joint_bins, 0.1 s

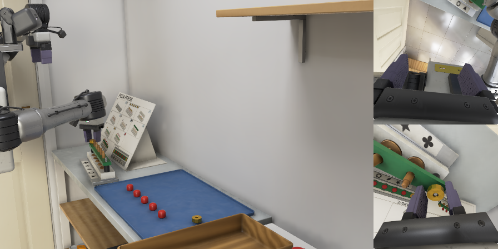R joints 92 -17 -99 54 97 -84 -138, 522 203 102, 0 0 -100, -48 88 0, 36. L joints 132 38 -78 112 138 -109 86, 309 140 468, 0 0 -100, 0 -100 0, 94. Torso joints 291. Base. Camera -292 -1592 596, 58 78 -22, 80 -60 -3

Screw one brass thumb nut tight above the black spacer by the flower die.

128 128 128 128 128 128 128 0 128 128 128 128 128 128 128 255 128 128 128 128
